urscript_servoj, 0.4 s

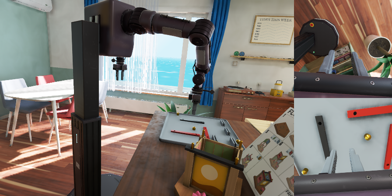R joints 67 71 -100 92 -58 -8 -11, 403 -409 96, -1 0 -100, -86 -51 0, 27. L joints 84 69 -105 136 -77 -16 66, 298 235 217, 0 0 -100, 100 1 0, 36. Torso joints 942. Base. Camera -528 -886 422, 70 67 -25, 70 -71 7
servoj([1.1642, 1.2317, -1.7446, 1.6006, -1.0167, -0.1443, -0.1962]) # right
rq_move(193) # right
servoj([1.4710, 1.1993, -1.8283, 2.3721, -1.3440, -0.2813, 1.1526]) # left
rq_move(171) # left
set_torso([0.942])
set_base([0.000, 0.000, 0.0000])

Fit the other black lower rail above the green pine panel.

servoj([1.1644, 1.0349, -1.7566, 1.4270, -1.0079, -0.1313, -0.1864]) # right
servoj([1.4732, 1.2022, -1.8269, 2.3797, -1.3472, -0.2809, 1.1580]) # left
set_base([0.000, 0.000, 0.0002])
